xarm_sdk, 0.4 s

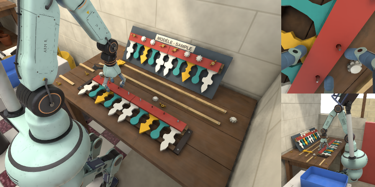R 310 4 42, 0 1 -100, 100 -1 0, 67, tips 0 -48 147, 33 20 146, -32 20 146. Base. Camera -144 -540 676, 55 43 -71, 60 -80 -2
arm.set_servo_cartesian([310.2, 3.7, 41.7, -179.9, -0.4, 89.3])
arm.set_gripper_position(400)
arm.move_thumb(0.0, -47.9, 146.8)
arm.move_index(33.1, 20.1, 146.0)
arm.move_middle(-31.9, 20.3, 146.3)
base.move(0.0, 0.0, 0.0)

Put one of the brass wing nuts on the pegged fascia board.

arm.set_gripper_position(489)
arm.move_thumb(0.0, -48.9, 146.3)
arm.move_index(42.4, 24.0, 146.1)
arm.move_middle(-41.9, 24.3, 146.3)
base.move(0.0, -0.2, 0.0)
